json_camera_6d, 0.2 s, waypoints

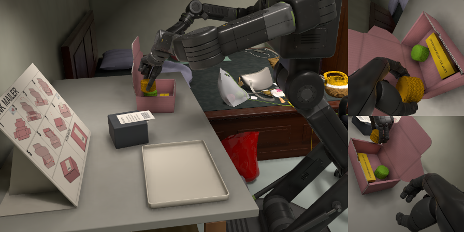R 1 -301 1614, -11 95 29, -78 10 -62, 29, tips 15 25 124, 24 69 125, 7 68 125, -10 40 66, -21 39 59. L -100 -121 1344, -37 87 33, 16 41 -90, 46, tips 14 -15 125, 23 -77 125, 7 -75 125, -10 -41 59, -21 -41 54. Base. Camera 1333, -3 -92 -40
{"right": {"position": [0.001, -0.301, 1.614], "rotation": [0.618, 0.292, -0.730, -0.779, 0.100, -0.619], "gripper": 0.029, "thumb": [0.015, 0.025, 0.124], "index": [0.024, 0.069, 0.125], "middle": [0.007, 0.068, 0.125], "ring": [-0.010, 0.040, 0.066], "little": [-0.021, 0.039, 0.059]}, "left": {"position": [-0.100, -0.121, 1.344], "rotation": [0.916, 0.280, 0.287, 0.157, 0.408, -0.899], "gripper": 0.046, "thumb": [0.014, -0.015, 0.125], "index": [0.023, -0.077, 0.125], "middle": [0.007, -0.075, 0.125], "ring": [-0.010, -0.041, 0.059], "little": [-0.021, -0.041, 0.054]}, "base": [0.000, 0.000, 0.000]}

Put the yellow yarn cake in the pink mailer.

{"right": {"position": [0.001, -0.301, 1.614], "rotation": [0.618, 0.293, -0.730, -0.779, 0.100, -0.619], "gripper": 0.028, "thumb": [0.015, 0.025, 0.124], "index": [0.024, 0.069, 0.126], "middle": [0.007, 0.068, 0.126], "ring": [-0.010, 0.040, 0.066], "little": [-0.021, 0.039, 0.059]}, "left": {"position": [-0.109, -0.143, 1.394], "rotation": [0.925, 0.316, 0.212, 0.062, 0.424, -0.904], "gripper": 0.031, "thumb": [0.014, -0.021, 0.124], "index": [0.024, -0.075, 0.125], "middle": [0.007, -0.073, 0.124], "ring": [-0.010, -0.041, 0.060], "little": [-0.021, -0.040, 0.054]}, "base": [0.000, 0.000, 0.000]}
